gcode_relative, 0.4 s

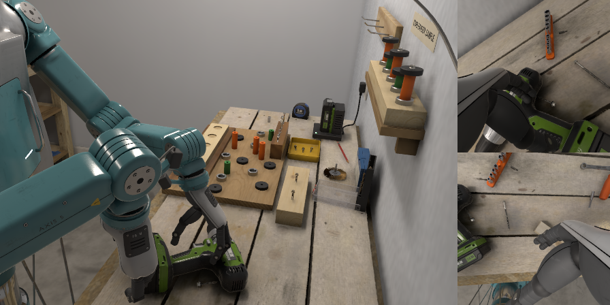R 413 -161 215, -50 60 -63, 41 -47 -78, 96, tips 15 -12 123, 21 106 124, 4 106 125. L 487 29 80, -33 -17 -93, -94 7 33, 74, tips 15 -1 124, 21 -92 125, 4 -89 125. Base. Camera 623 -650 648, -9 89 -44, 99 12 3

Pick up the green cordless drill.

T1 G91 G1 X21.9 Y8.9 Z24.2 A4.7 B11.6 C-14.7 S96.0
T2 G91 G1 X65.2 Y-3.6 Z25.4 A9.4 B-15.1 C18.3 S77.0
T2 M100 (middle) -0.5 -1.5 0.2
